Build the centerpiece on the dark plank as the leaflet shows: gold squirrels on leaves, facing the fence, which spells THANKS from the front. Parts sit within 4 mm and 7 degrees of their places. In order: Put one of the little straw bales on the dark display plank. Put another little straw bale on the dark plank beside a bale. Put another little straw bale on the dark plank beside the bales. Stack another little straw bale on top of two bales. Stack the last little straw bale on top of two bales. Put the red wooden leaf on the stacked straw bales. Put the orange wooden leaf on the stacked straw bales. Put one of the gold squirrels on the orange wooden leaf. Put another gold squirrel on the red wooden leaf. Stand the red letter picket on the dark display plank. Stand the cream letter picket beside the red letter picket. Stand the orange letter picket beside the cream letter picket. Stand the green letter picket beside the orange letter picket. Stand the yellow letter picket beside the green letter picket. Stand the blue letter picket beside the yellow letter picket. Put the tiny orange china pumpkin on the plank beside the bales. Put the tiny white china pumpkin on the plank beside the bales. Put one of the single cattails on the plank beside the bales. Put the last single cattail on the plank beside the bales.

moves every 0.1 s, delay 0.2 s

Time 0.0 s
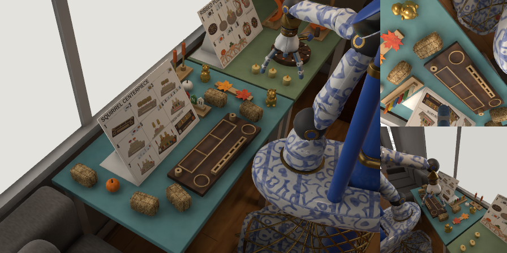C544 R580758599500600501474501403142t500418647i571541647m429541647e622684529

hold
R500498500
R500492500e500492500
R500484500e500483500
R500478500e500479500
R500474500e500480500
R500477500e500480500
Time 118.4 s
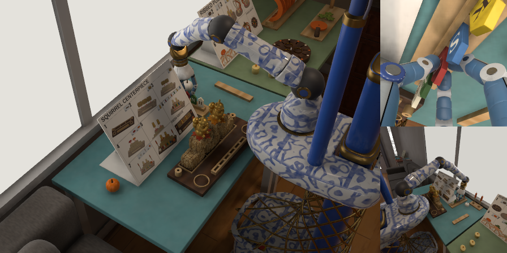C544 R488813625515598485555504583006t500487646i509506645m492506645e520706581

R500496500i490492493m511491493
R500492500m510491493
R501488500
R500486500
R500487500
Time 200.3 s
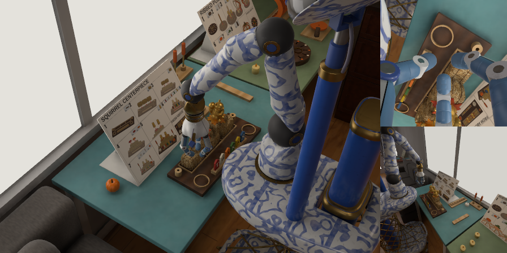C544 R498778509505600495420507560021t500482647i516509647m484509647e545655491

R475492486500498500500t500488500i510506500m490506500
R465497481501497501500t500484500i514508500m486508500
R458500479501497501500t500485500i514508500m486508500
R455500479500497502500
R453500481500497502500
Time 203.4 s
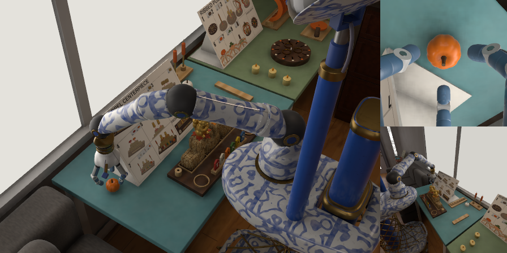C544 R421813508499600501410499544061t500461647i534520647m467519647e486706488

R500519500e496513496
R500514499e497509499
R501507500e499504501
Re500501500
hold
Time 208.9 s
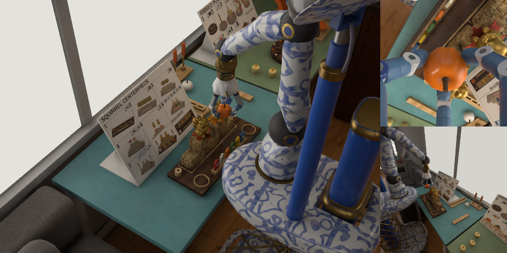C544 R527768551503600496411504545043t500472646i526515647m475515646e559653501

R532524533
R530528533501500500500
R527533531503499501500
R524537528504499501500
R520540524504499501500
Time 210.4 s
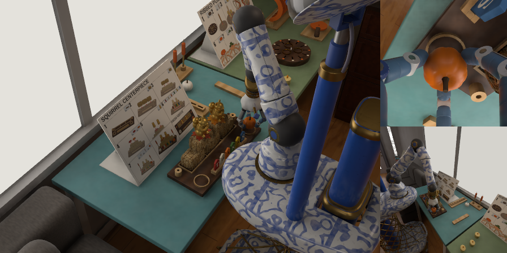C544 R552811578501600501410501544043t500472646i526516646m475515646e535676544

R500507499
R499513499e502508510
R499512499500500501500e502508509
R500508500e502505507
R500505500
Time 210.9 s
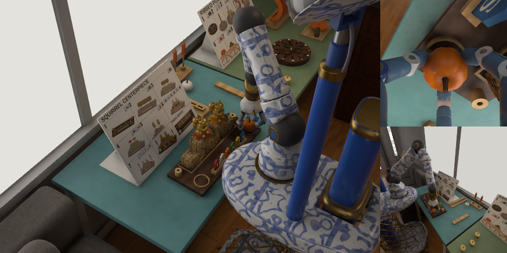C544 R552815578501600501410500544043t500472646i526516646m475515646e536679547

R500502500
hold
R500500500t500511496i484491493m515493494
Rt500504499i494497499m505497499
Rt500499500i501500500m499500500
Rt500499500i501501500m499501500
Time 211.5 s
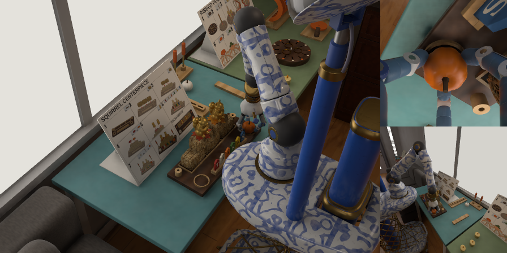C544 R552817578501600501410500544046t500471647i528516647m473516647e537680549

Rt500498500i501501500m499501500
Rt500498500i501501500m499501500
Rt500494500i504502500m496502500
hold
Ri503501500
Ri501500500
Rt500499500
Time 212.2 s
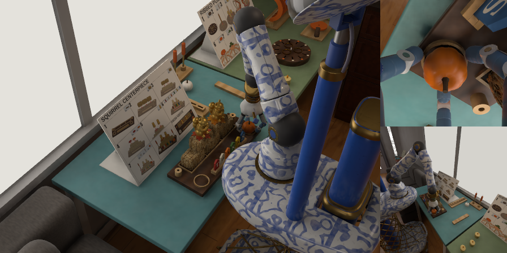C544 R552817578501600501410500544057t500464647i532519647m469518647e537680549

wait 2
R500490500
R500480500
R500471499
R500466499
R500471500
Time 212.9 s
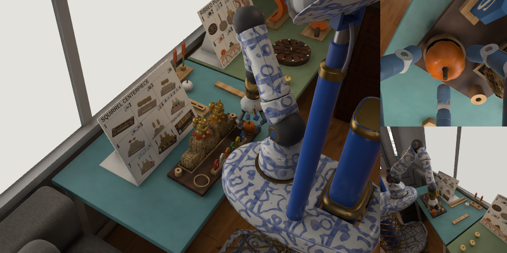C544 R552809578500600502410500544057t500463647i532518647m469518647e535675542

R500480500
R500489500
hold
hold
hold
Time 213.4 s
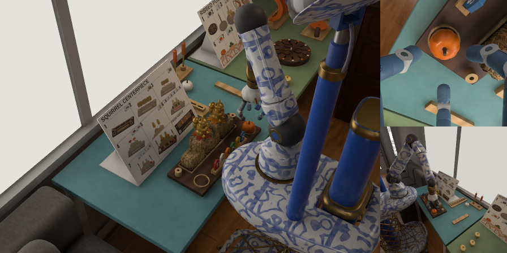C544 R552799578500600502410500544057t500463647i532518647m469518647e535669535

B501498500
B503489500
B506477500
B508466500
B510457501
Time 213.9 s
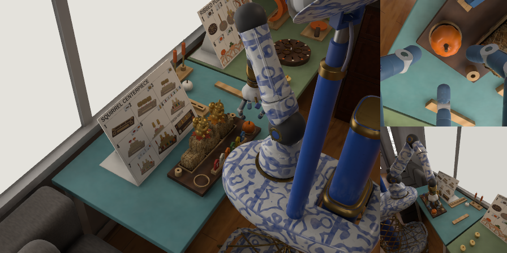C544 R553799583500600502410500544057t500463647i532518647m469518647e537669540

R500500501 B513450501
B514445500
B514442500
B514443501
B514447501
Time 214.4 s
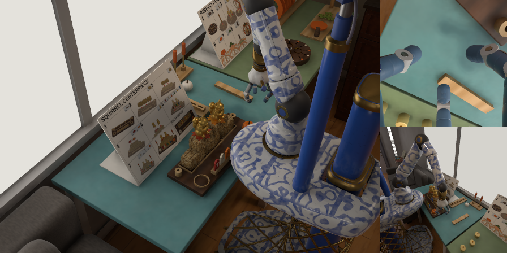C544 R563799611500600501410500544057t500463647i532518647m469518647e546670567

B512453500
B509461500
B507471501
B504483500
hold
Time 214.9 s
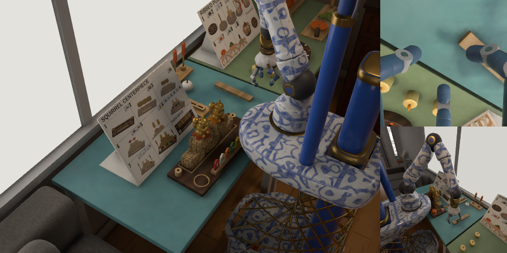C544 R571799635500600501410500544057t500463647i532518647m469518647e554670590

hold
hold
hold
hold
hold
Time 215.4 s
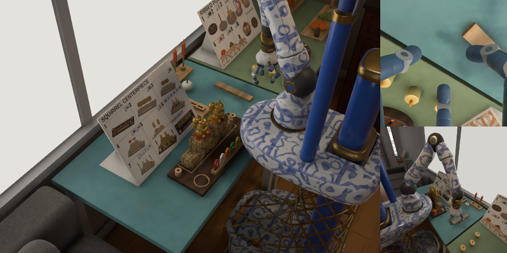C544 R571799635500600501410500544057t500463647i532518647m469518647e555670592

R493495501t500498500i501501500m498501500
R484492503
R470495505
R459501507
R452504509
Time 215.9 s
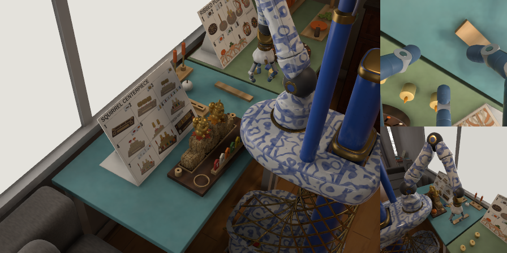C544 R564797636500600501410500544060t500462647i533519647m467519647e551670588

R449505510
R448505510e471516494
R448505509
R447505509
R448505510
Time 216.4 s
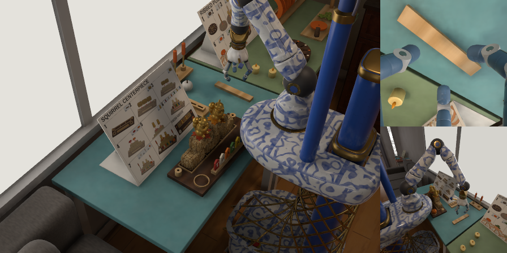C544 R535800641501600501410500544061t500462647i533519647m467519647e535678585

R448505510
R448505509
R448505509e478525498
R449505510
R453507509
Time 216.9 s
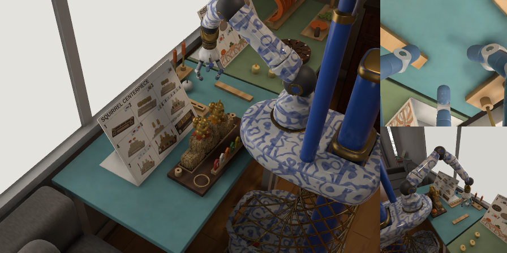C544 R506802647501600501410500544061t500462647i533519647m467519647e523690584

R459510508
R473513506
R488514503
R497509502
hold
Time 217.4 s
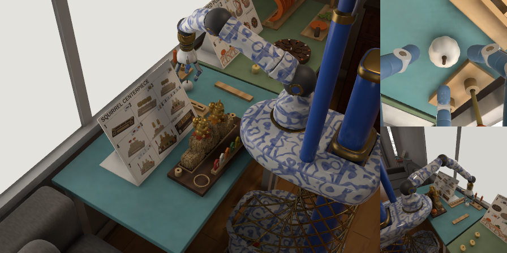C544 R488808650501600502410500544061t500462647i533519647m467519647e516703586

R500500500500500500500
hold
hold
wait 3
R501499501
hold
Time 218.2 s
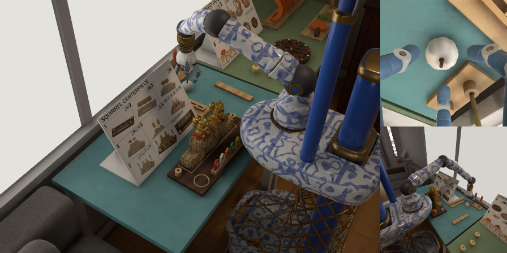C544 R487809650500600502410500544061t500462647i533519647m467519647e516703586

hold
hold
R500507503
R501515505500501500500
R501521504
R501522502
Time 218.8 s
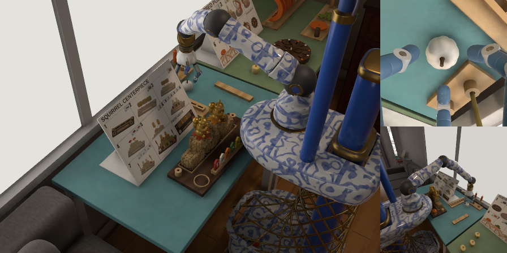C544 R488812651501600502410500544061t500462647i533519647m467519647e516706588

R501519500
R500514500
R500507500
R500502500
hold
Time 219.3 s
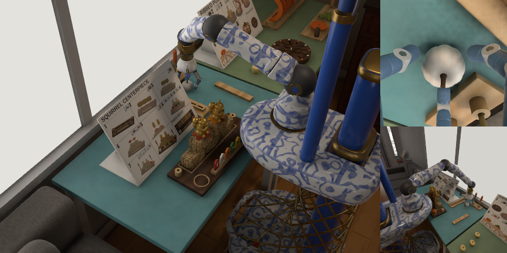C544 R488821652501600502410500544061t500462647i533519647m467519647e515712591

Rt500503500i498498500m502498500
Rt500509500i493495500m507496500
Rt500512500i490494500m510494500
Rt500512500i489494500m511494500
Rt500502499i497499499m503499499
Rt500506497i491495496m509495496
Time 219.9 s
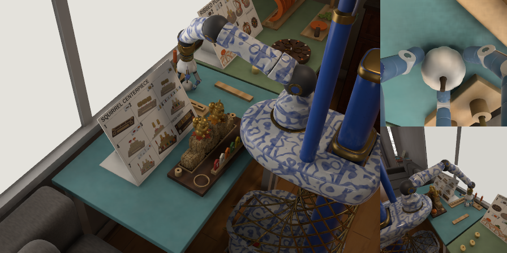C544 R488821652501600502410500544046t500470647i527515647m473516647e515711591

Rt500512494i483490492m516490492
Rt500515494i481489491m519489491
hold
R500497500e499499497
R500494500e499497495
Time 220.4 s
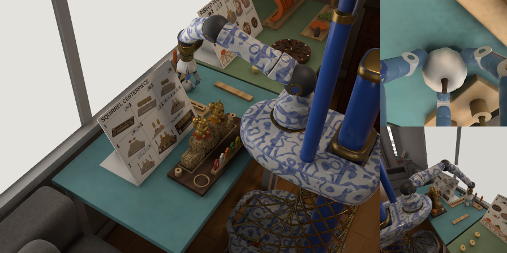C544 R488821652501600502410500544043t500471646i526515646m474515646e515712591

R500492500
R500491500
R500491500
R500492500
hold
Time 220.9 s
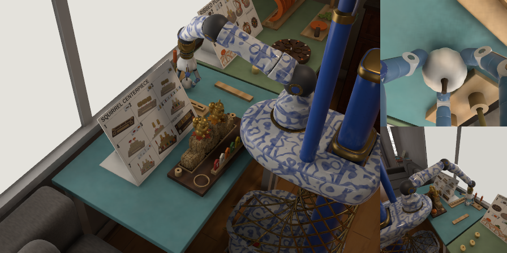C544 R488817652500600502410499544043t500471646i526514646m474515646e515709589

hold
hold
R501490498
R503479496500499501500
R507469489500499502500
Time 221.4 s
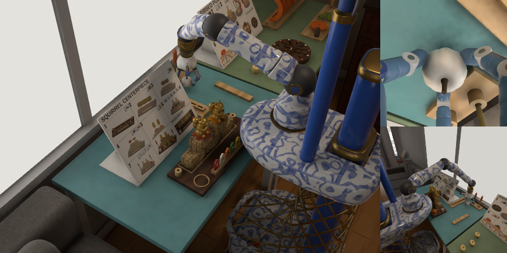C544 R488815652501600502410500544043t500471646i526514646m474515646e515707588

R511463481500499503500
R515462473499498503500
R518463467499498503500e519457473
R518466463499498503500e521459469
R517468460499498502500
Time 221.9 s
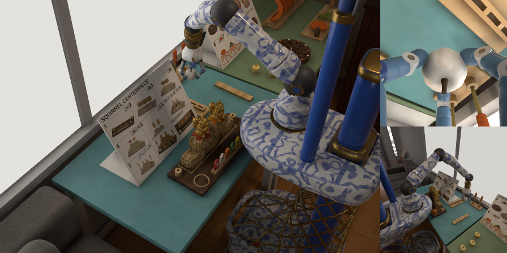C544 R495796640494600502409494542043t500471646i526514646m474515646e523686578

R516470458499499501500
R514471456500500500500
R512473454
R511475453
R509476453
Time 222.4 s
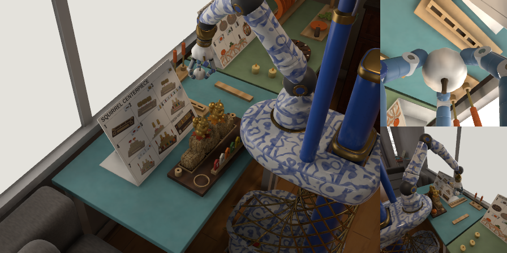C544 R503780616490599502409490540043t500471646i526514646m474515646e540666560

R508477452500501499500
R507479451
R507481450
R505482450499500498500
R504484449
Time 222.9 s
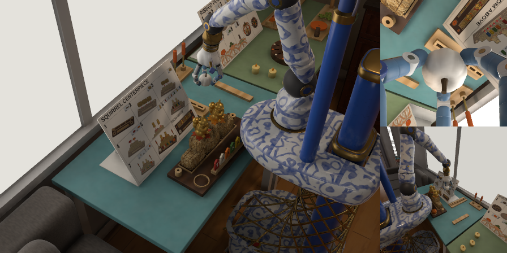C544 R507767587490599502409490541043t500471646i526514646m474515646e565655550

R504487448500501498500
R504490447
R502494446500500498500
R501498446501500498500
R500503446501501498500
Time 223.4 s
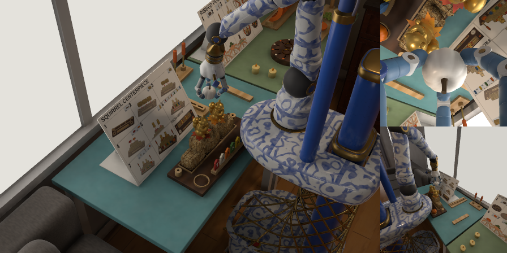C544 R509762558492600503410492542043t500471646i526514646m474515646e580653555

R500509447
R498516449500500499500
R496522452500501498500
R493530456499501498500e470508460
R492536461498500498500e469512457
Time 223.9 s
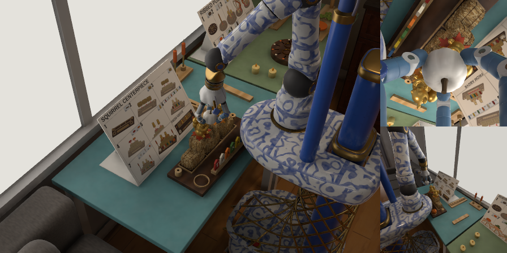C544 R508768532495600505410493543043t500471646i526514646m474515646e572654544

R491540467498500499500
R491545473497501499500
R491548479
R491549484497500500500
R493547489497500500500
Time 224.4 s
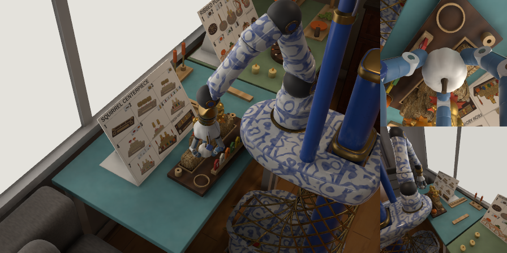C544 R503792515498600504410497544043t500471646i526514646m474515646e553664522

R495542493
R498533496
R500523498
R500512500
hold
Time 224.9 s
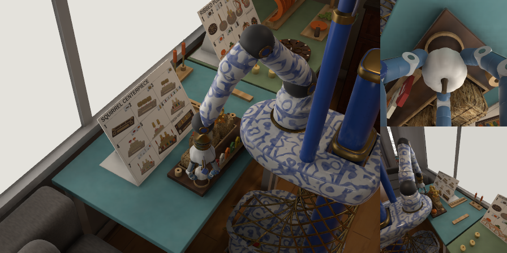C544 R501812511499600502410498544043t500471646i526514646m474515646e537676515

R500500500499500500500
hold
hold
R500504501
R500509501500501500500
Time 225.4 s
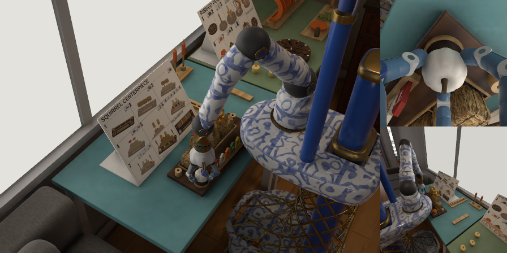C544 R501813511498600501410498544043t500471646i526514646m474515646e536677516

R500509500
R500507500
R500505501
hold
R500500500
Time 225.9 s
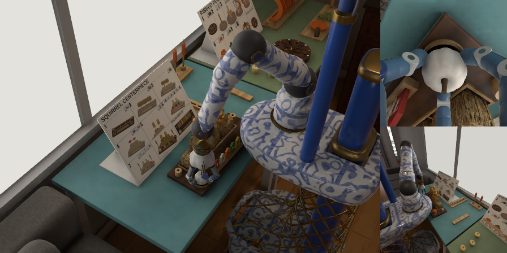C544 R501817512499600501410498545043t500471646i526514646m474515646e533680516

Rt500510497i486493495m514492495
Rt500503499i495497499m505497499
Rt500499500i501500500m499500500
Rt500499500m499501500
Rt500498500i501501500m499501500
Rt500498500i502501500m499501500
Rt500496500i503502500m497502500
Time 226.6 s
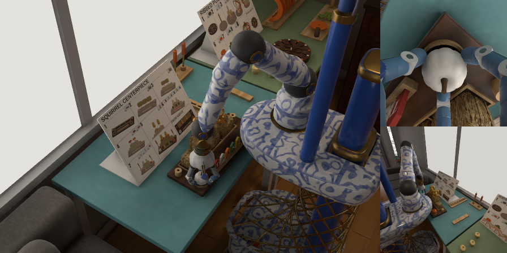C544 R501817512498600501410498545047t500469646i528515646m472516646e533680516

Ri503502500
Rt500497500
hold
Rt500499500i501501500
Rt500499500
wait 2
R501493500
R501486500
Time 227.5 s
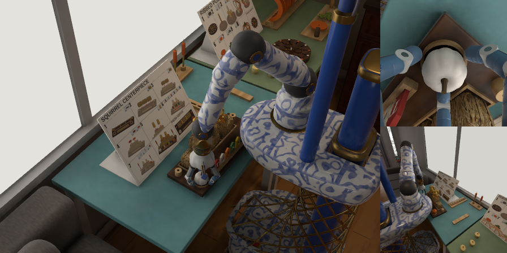C544 R501817512499600501410498545056t500464646i531518647m469518646e533680516

R500482500
R499479500t500502500i498499500m502499500
R500475501t500508500i493496500m507496500
R500470502t500501500i498499500m502499500
R500462505t500506499i491495498m509495498
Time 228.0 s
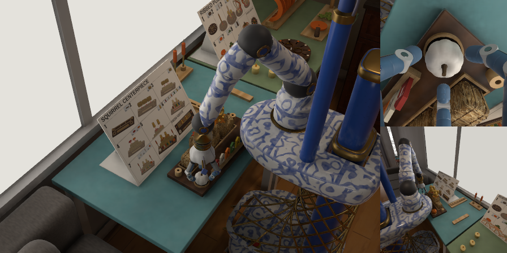C544 R501808512498600500410498545054t500465646i531518647m470517646e541673518

R501455509t500503500i497499500m503499500
R502453515i496498500m504498500
R501453522t500503501
R501456529500501500500t500503499i495497498m505497498
R502460535t500510497i488493495m512493495
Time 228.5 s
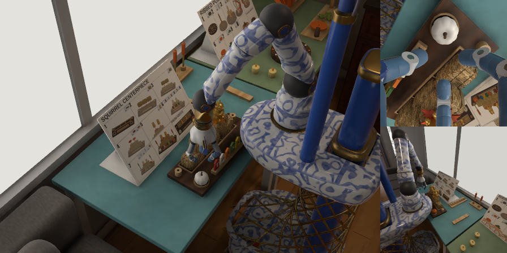C544 R502785517498600500411498545040t500471646i524514646m477514646e557660529

R502466541501501500500t500502500i498499500m502499500
R502472546501501500500t500506498i494497498m506497498
R502477549500502500500t500496502i506503503m493504503
R501481551i505503502
R500486553501501501500
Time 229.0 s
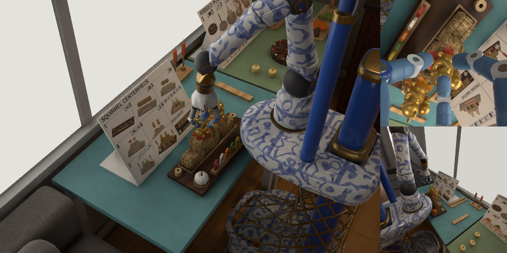C544 R503766539497600499411498546024t500478645i517510644m484510644e570654546

R498490553500502501500m497501501
R498493554500502501500
R497496555501502501500
R495498555501502501500
R494500554500502501500e474505497
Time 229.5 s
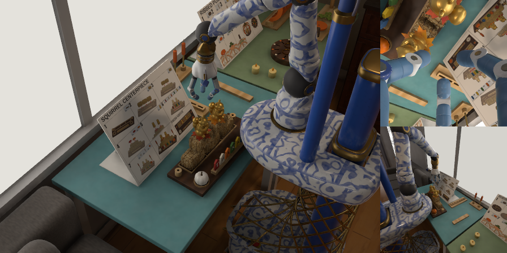C544 R503760568495600498413497549035t500474647i522513646m478513646e571654551

R493500554500502502500e469507498
R491500554501502502500
R490501554500502501500
R489501554500502502500
R487500553500502502500
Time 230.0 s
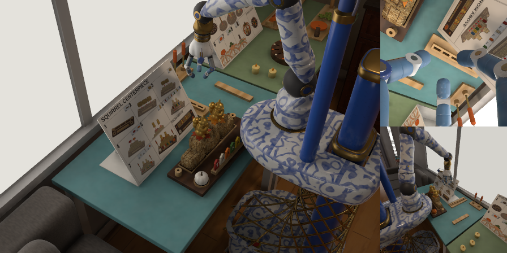C544 R499759598493600497415496553035t500474647i522513646m477513646e553658552

R486500552500502502500
R484500552501502502500
R483500552501502502500
R482500551500502502500
R481501550500502502500
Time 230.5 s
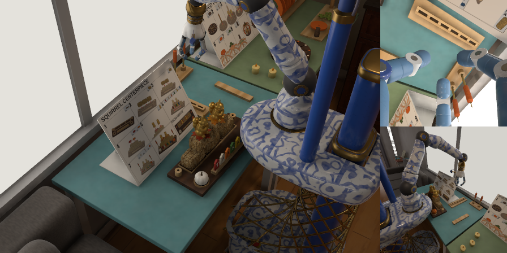C544 R491759627491600497417494556035t500474647i522513646m477513646e536670566

R480502550500502502500
R479503550
R479510549500501502500
R480518545
R484528535501501502500
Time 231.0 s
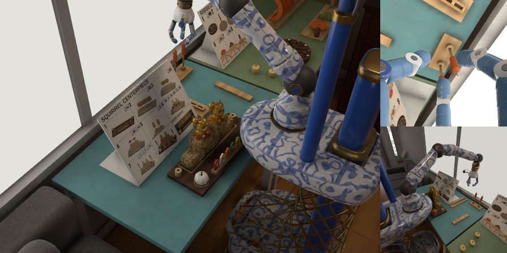C544 R480760655490599496419494558035t500474647i522513646m477513646e526690590

R489534523
R494529512500501502500
R497521505
R498511502
R499503500501500501500
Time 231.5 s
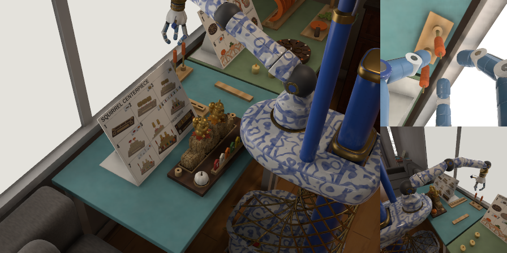C544 R474775669489599495419494559035t500474647i522513646m477513646e526708604

hold
hold
R500509500e496504497
R501519500
R501525500
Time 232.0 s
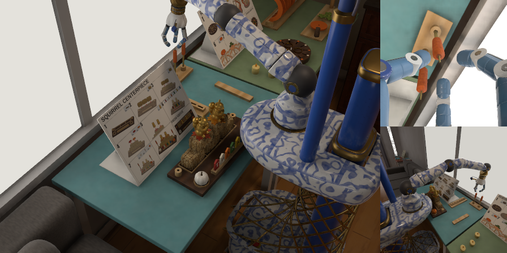C544 R474777669488599496420492559035t500474647i522513646m477513646e525709603

R501527499
R500523500
R500517500
R500509500
hold
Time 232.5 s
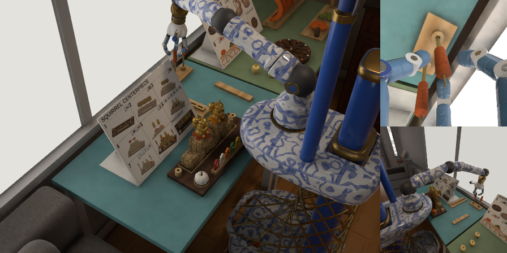C544 R474790669488599496419493559035t500474647i522513646m477513646e523713603

hold
Rt500503500i498499500m502499500
Rt500509500i494496500m507496500
Rt500511500i490494500m510494500
Rt500502499i497498499m503498499
